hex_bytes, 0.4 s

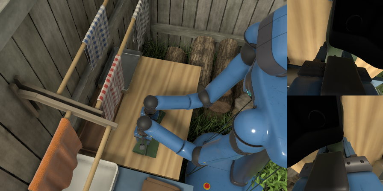R -35 1406 702, -6 100 2, -96 -7 27, 49. L -69 1406 587, -7 100 2, 96 7 -28, 48. Base. Camera 1423, -4 85 53, 100 5 0

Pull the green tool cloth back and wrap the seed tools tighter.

80180080080080080084A800805801800800800872800800800
